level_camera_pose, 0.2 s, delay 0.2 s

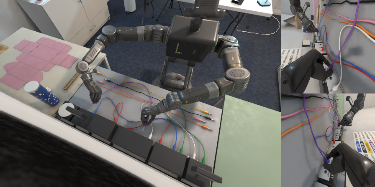R -324 735 363, -27 75 -61, 91 0 -40, 2, tips 16 34 124, 16 59 126, 7 44 65, -10 43 57, -22 42 52. L 5 734 215, -27 74 -61, 91 0 -41, 3, tips 16 -34 124, 16 -58 125, 7 -45 65, -10 -43 58, -21 -42 52. Base. Camera 789, -3 87 49, 100 3 0
R419684341473575439591500460002t500500500i500500500m500500500r500500500l500500500 L501684304473574439591500459003t500500500i500500500m500500500r500500500l500500500 B500500500

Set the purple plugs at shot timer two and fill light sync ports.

R415687339475576440592500462000t501507498i501492498m500501500r500499499 L502687299473578443590500457000t500494498i501506498r500500499l500500499
